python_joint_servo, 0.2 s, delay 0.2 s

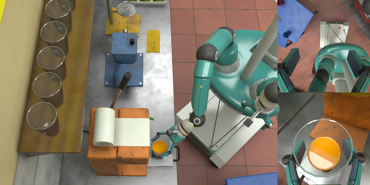R joints -26 56 85 -104 45 115, 702 -14 148, 82 -18 -55, -22 -98 0, 77. L joints -23 13 66 -19 108 18, 415 197 439, 0 0 -100, 0 -100 0, 96. Torso joints 521. Camera 1063 238 1621, -30 -32 -90, -74 67 0
right.servo_j([-0.461, 0.983, 1.484, -1.808, 0.784, 2.007])
right.gripper.move(0.077)
left.servo_j([-0.395, 0.226, 1.158, -0.338, 1.879, 0.312])
left.gripper.move(0.096)
torso.move(0.521)

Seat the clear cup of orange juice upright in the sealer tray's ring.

right.servo_j([-0.446, 1.024, 1.491, -1.869, 0.789, 2.077])
right.gripper.move(0.075)
left.servo_j([-0.396, 0.225, 1.160, -0.338, 1.878, 0.312])
